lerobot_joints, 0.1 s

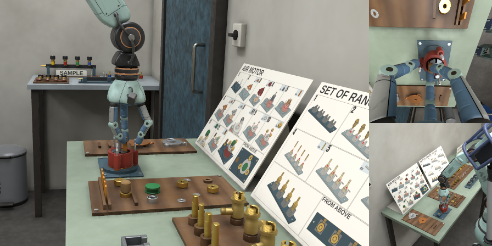R joints -3 14 124 -1 34 -146, 375 21 82, 0 0 -100, -87 49 0, 16, tips 0 -34 147, 7 3 146, -7 2 146. Torso joints 277. Base. Camera 225 -1052 364, 27 94 -22, 96 -26 4
{"j1.pos": -3.2, "j2.pos": 14.1, "j3.pos": 123.8, "j4.pos": -1.2, "j5.pos": 34.3, "j6.pos": -146.3, "grip.pos": 12, "thumb_x.pos": 0.0, "thumb_y.pos": -33.8, "thumb_z.pos": 146.9, "index_x.pos": 7.0, "index_y.pos": 2.6, "index_z.pos": 146.1, "middle_x.pos": -7.2, "middle_y.pos": 2.4, "middle_z.pos": 146.1, "t1.pos": 276.6, "forward.pos": 0.0, "left.pos": 0.0, "turn_left.pos": 0.0}

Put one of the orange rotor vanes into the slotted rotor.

{"j1.pos": -3.2, "j2.pos": 14.4, "j3.pos": 123.9, "j4.pos": -1.2, "j5.pos": 34.0, "j6.pos": -146.3, "grip.pos": 11, "thumb_x.pos": 0.0, "thumb_y.pos": -33.6, "thumb_z.pos": 146.9, "index_x.pos": -5.8, "index_y.pos": 1.2, "index_z.pos": 140.1, "middle_x.pos": 6.7, "middle_y.pos": 0.1, "middle_z.pos": 138.9, "t1.pos": 276.6, "forward.pos": -0.1, "left.pos": 0.1, "turn_left.pos": 0.0}
